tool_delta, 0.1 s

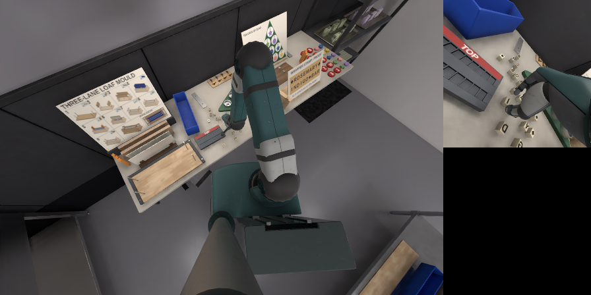R 39 848 498, 11 99 5, -42 0 91, 16, tips 15 25 124, 16 69 125, 6 43 74. Base. Head -3 68. Camera 893, 0 93 37, 100 0 0

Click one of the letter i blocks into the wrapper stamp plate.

R502501513500500500497t500504499i500497500m500500499 B500500500
